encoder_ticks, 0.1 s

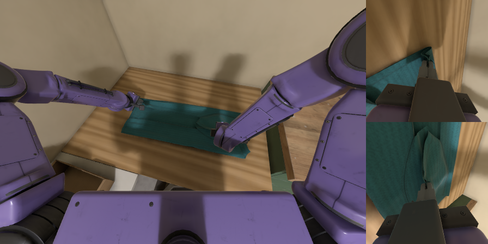R joints 144 1 21 141 -120 -48 73, 418 -183 52, 59 -15 -80, 80 -5 60, 4. L joints 126 28 12 101 3 12 20, 627 267 36, 65 -17 -74, 58 -52 62, 4. Torso joints 706. Base. Head 0 58. Camera 119 0 608, 53 0 -85, 0 -100 0
3690,2057,2292,3656,682,1497,2879,4,3487,2368,2182,3194,2084,2183,2280,4,706,0,0,2048,2049,2707

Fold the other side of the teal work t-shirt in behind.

3666,2056,2297,3660,674,1471,2914,6,3496,2381,2177,3222,2084,2204,2280,6,706,0,0,2048,2049,2707
